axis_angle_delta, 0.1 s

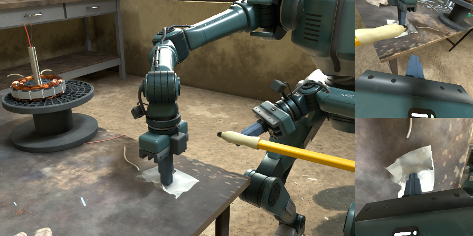R 554 -207 13, -3 -1 -100, -100 -5 3, 0. L 360 -137 47, 69 -57 -44, -64 -77 -1, 0. Camera 1075 221 432, -74 -56 -38, -60 80 -2

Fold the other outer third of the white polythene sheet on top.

right position: 0.0 -0.1 -0.2; rotation: -0.44 0.73 0.52 0.2
left position: 0.0 0.0 0.0; gripper: 0.0
